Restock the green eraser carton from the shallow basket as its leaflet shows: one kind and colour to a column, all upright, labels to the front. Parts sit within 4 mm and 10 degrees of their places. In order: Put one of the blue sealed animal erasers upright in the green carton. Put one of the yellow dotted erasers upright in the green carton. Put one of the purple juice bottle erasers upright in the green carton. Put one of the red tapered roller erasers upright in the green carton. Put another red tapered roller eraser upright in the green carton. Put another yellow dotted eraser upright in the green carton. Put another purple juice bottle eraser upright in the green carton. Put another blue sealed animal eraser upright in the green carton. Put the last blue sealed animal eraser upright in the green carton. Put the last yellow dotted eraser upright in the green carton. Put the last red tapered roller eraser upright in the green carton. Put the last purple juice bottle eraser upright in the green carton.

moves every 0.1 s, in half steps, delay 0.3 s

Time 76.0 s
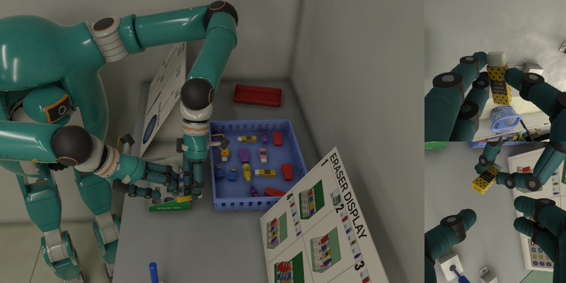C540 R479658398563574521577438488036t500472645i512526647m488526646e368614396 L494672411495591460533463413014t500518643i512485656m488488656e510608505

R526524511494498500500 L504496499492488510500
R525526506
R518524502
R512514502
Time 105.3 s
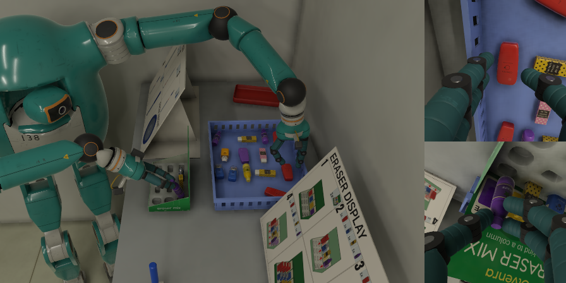C540 R477692432579560508462539584008t500490644i512516647m488513646e364650395 L564692459517598500402517501028t500534644i512491656m488487656e512616519

R496506499 L503536503498488499500
R496504499 L501540503
R498502499499500504500 L500534500
R500502500499500508500 L500526500
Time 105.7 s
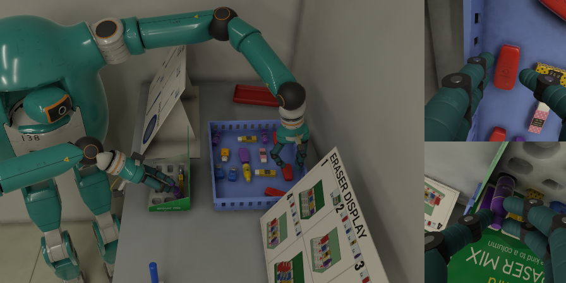C540 R476695431580560505466538586008t500490644i512516647m488513646e363654396 L565696459517598500402517489026t500532643i512491656m488487656e513617518

R508498501498500518500 L500518500498500499500t500501500
R517498499499500529500 L500516500
R523498500497500535500 L502510501
R525502502498500535500 L500506500
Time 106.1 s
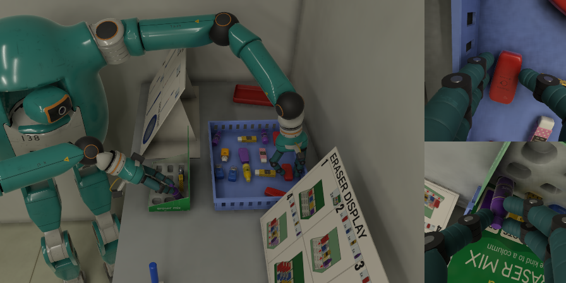C540 R476695431578562505465537586008t500490644i512516647m488513646e364652396 L565703460517598500402517487026t500532643i512491656m488487656e513620516

R523504501499500534500
R517506499499502529500 L500502500
R510504501498502518500 L500502500
hold
